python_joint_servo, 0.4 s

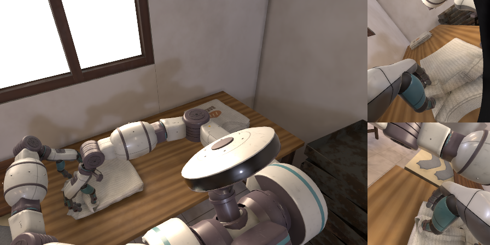R joints 127 1 -90 87 88 -61 3, 638 343 57, 0 -14 -99, 12 98 -13, 40, tips 22 28 153, 30 88 154, 6 89 155. L joints 103 45 -47 66 104 -92 -68, 852 338 58, 0 -9 -100, -7 99 -9, 41, tips 22 -28 153, 30 -88 155, 6 -89 155. Torso joints 281. Base. Camera -186 318 962, 71 -40 -58, -52 -86 -3
right.servo_j([2.216, 0.011, -1.576, 1.511, 1.538, -1.057, 0.057])
right.gripper.move(0.040)
right.move_thumb(0.022, 0.028, 0.153)
right.move_index(0.030, 0.088, 0.154)
right.move_middle(0.006, 0.089, 0.155)
left.servo_j([1.790, 0.777, -0.822, 1.150, 1.816, -1.602, -1.191])
left.gripper.move(0.041)
left.move_thumb(0.022, -0.028, 0.153)
left.move_index(0.030, -0.088, 0.155)
left.move_middle(0.006, -0.089, 0.155)
torso.move(0.281)
base.move(0.000, 0.000, 0.000)

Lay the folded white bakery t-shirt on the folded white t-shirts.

right.servo_j([2.248, 0.013, -1.566, 1.512, 1.572, -1.070, 0.055])
right.gripper.move(0.031)
right.move_thumb(0.022, 0.033, 0.153)
right.move_index(0.030, 0.085, 0.155)
right.move_middle(0.006, 0.084, 0.155)
left.servo_j([1.823, 0.781, -0.832, 1.151, 1.830, -1.619, -1.171])
left.gripper.move(0.032)
left.move_thumb(0.022, -0.031, 0.153)
left.move_index(0.030, -0.084, 0.155)
left.move_middle(0.006, -0.084, 0.155)
torso.move(0.283)
